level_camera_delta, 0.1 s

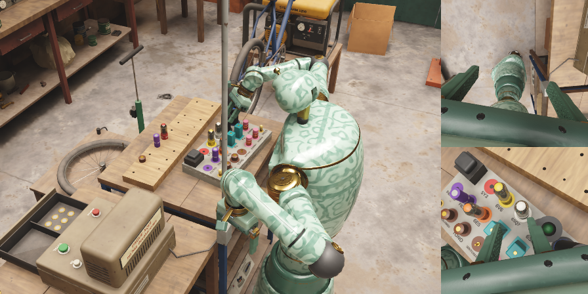R 33 1229 1699, -50 84 -21, -36 1 93, 41. L 42 1056 882, 0 100 1, -72 0 69, 110. Base. Camera 1390, 0 64 77, 100 0 0

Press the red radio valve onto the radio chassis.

R447499504501520501500 L500500500 B500500500
